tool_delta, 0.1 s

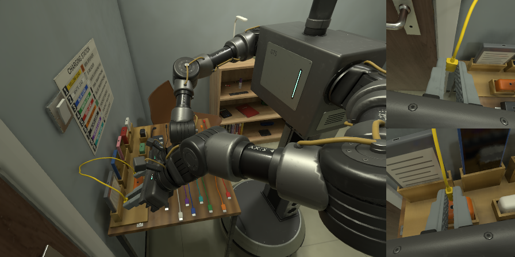R -239 602 470, -86 50 -12, -15 -1 99, 9. L -182 459 271, -80 60 -9, -2 11 99, 15. Base. Camera 728, -3 63 77, 100 4 0

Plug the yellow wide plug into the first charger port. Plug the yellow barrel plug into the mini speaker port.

R493501502500500501491 L500501500500500500485 B500500500
